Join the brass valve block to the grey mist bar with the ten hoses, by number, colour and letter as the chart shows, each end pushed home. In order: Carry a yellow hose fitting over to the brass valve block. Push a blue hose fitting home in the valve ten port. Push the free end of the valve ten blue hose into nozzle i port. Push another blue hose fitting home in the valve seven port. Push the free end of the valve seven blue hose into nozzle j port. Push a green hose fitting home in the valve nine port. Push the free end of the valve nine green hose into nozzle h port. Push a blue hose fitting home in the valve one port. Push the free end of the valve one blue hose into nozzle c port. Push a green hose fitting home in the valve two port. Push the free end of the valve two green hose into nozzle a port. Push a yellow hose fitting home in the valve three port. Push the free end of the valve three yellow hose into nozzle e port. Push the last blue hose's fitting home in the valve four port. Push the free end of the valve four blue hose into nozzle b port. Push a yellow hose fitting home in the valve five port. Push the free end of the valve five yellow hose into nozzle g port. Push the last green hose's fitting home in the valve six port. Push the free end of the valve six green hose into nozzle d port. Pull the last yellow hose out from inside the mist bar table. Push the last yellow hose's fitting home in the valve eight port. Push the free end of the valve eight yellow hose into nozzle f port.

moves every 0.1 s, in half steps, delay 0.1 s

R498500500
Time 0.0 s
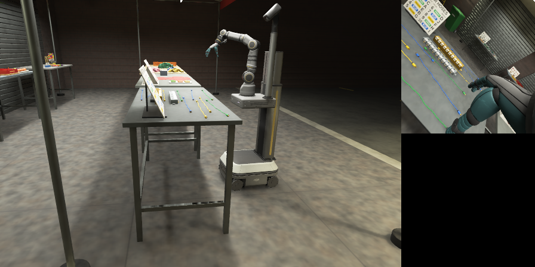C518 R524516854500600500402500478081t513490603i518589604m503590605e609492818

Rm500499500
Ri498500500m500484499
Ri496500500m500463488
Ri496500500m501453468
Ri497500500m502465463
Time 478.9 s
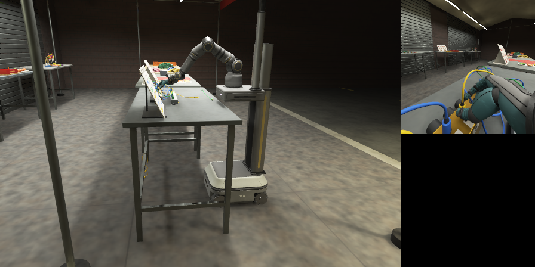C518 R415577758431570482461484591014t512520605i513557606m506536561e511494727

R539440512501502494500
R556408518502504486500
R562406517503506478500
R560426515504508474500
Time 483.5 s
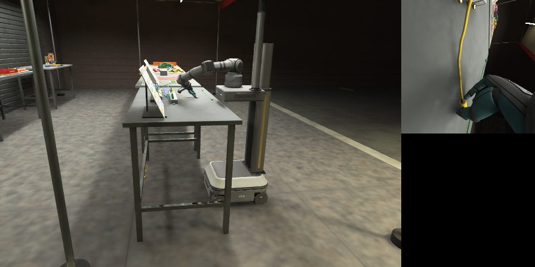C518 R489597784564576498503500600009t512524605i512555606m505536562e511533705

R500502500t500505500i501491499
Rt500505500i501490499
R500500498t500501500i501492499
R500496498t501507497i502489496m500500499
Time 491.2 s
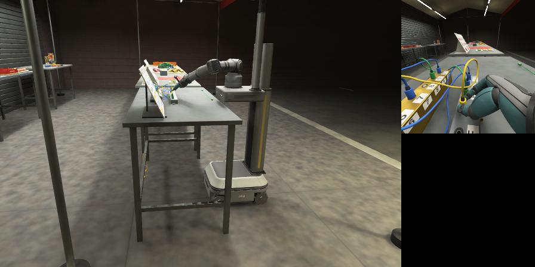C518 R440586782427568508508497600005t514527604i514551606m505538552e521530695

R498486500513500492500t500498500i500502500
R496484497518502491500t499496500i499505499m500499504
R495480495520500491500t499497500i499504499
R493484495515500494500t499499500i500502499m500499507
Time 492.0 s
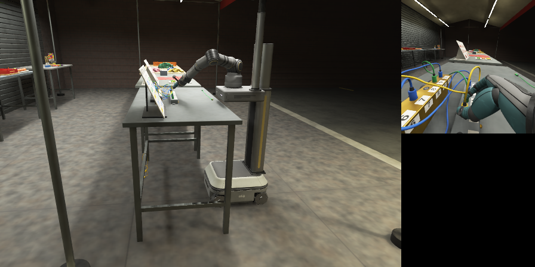C518 R439582781431570517508484598010t513524605i513555605m506537560e518515700

Ri499500500
Rt499503500i499498500m500500502
R504498503t499505500i500496500
R505496505i500495500
Rt500505500i501495500
Rt500502500
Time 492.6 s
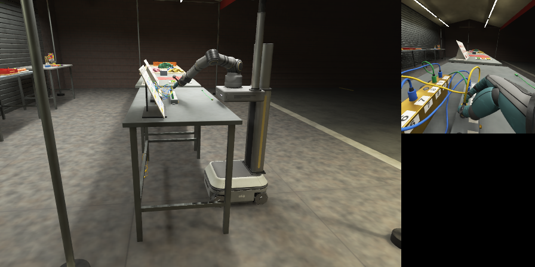C518 R439582781431570517508484598005t513527605i513553605m506536562e519515700

Rt501504499i501496499m500500499
Rt500505499i500496499m500500497
Ri500497499
Rm500500497
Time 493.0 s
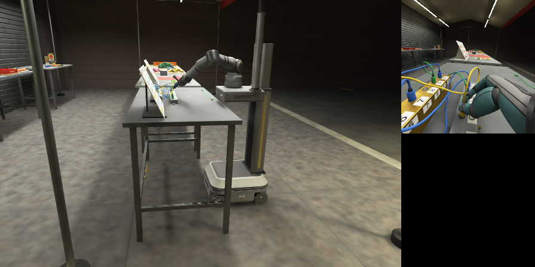C518 R440582782431570517508484598000t513531604i513548605m506536561e519516699

R500502502i500497499
R500506500m500500498
R500510500
R500514500
hold
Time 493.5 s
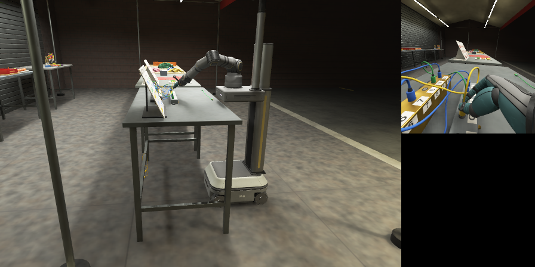C518 R440582782431570517508484598000t513531604i513548605m506536558e519516699

hold
hold
hold
R496508499t498507498i501492498
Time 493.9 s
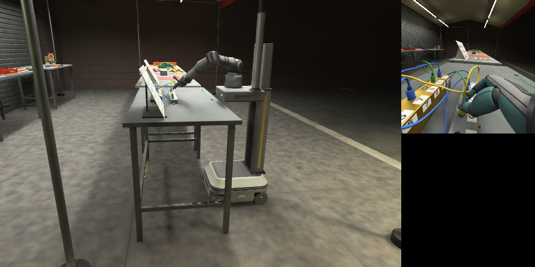C518 R440583782431570517508484598000t516532604i513548605m506536558e519518698

R494510499t498512495i502487495m500501498
R494512499t499514494i503484494m500500497
R496516499
R496520497m500500498
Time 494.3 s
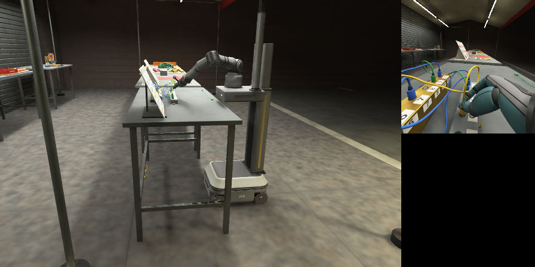C518 R440583781430570517508484598000t516534604i513548605m506537556e519517699

R498522498t498513495i502484493m500500498
R496522497
R496524497
Rm500501499
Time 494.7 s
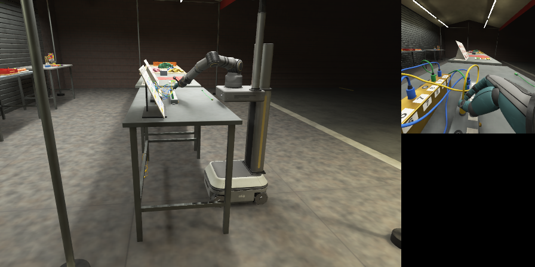C518 R440584781430569517508484598000t518534603i515549605m506537554e519519699

hold
R496508499
R496500501
hold
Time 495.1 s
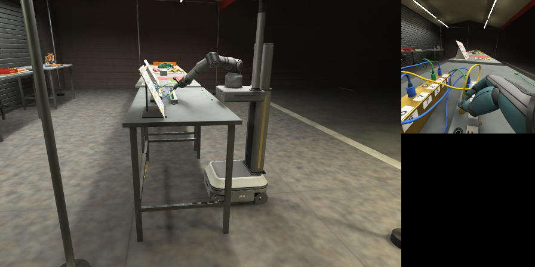C518 R440585781430570517508484598000t518534603i515548605m506538553e518519699

hold
hold
R498502502
hold
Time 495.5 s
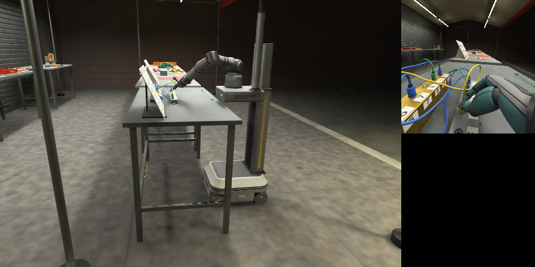C518 R440584781431570517508484598000t517534604i514548605m506538553e518518699

hold
R498500502
R500498500t498507497i501490496m500500502
R500496500t497496500i499501499m500499506
R500496500t497488501i499508500m500499505
R502494500t497488501i499510501m499499507
R504494501t498490501i499509501
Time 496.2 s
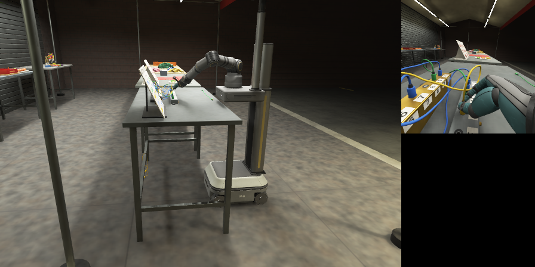C518 R440584781431570517508484598000t515532604i514549605m506537557e518517699

R508490499t499496500i499504500
R512488498i500500499
R517484496i500499500
R521480495
